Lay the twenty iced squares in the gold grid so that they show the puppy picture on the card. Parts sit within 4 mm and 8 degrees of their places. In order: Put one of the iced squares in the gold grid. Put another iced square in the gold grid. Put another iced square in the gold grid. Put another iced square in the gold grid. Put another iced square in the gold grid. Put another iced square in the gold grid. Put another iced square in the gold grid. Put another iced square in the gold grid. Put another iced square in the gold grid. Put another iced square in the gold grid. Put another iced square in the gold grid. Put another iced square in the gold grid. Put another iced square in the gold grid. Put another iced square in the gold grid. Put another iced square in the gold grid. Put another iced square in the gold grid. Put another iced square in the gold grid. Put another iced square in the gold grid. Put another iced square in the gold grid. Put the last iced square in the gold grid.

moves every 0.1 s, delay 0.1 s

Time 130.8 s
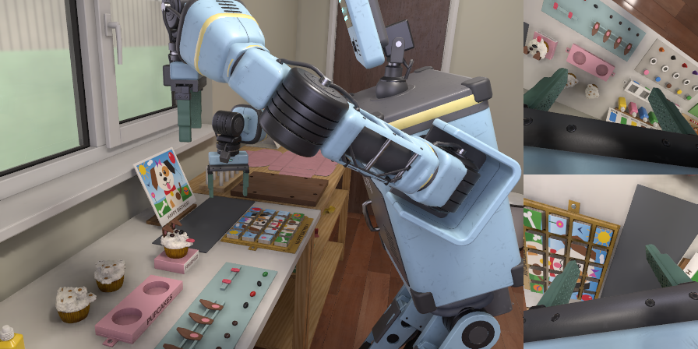C518 R477617563500600500402500481090e524575623 L468547454500600500499500400110e515527403

done
